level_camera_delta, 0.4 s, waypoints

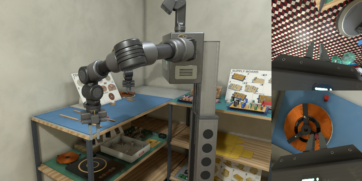R -70 424 2001, -1 93 37, 100 0 3, 15. L -190 399 916, 0 100 0, 94 0 34, 20. Base. Camera 1312, 0 20 98, 100 1 0

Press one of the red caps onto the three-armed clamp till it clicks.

R500510499500500500492 L500500499 B500500500
